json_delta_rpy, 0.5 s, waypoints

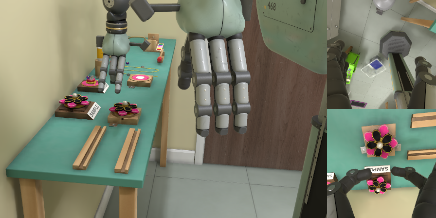R 435 -363 121, 0 -1 -100, 32 95 -1, 33, tips 0 -26 128, 23 101 130, 0 25 131, -23 103 129. L 404 268 311, 0 0 -100, 0 -100 0, 126, tips 0 76 145, 23 -74 147, 0 -74 147, -23 -74 147. Base. Camera 570 704 488, -24 -89 -39, -97 24 4

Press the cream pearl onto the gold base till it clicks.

{"done": true}
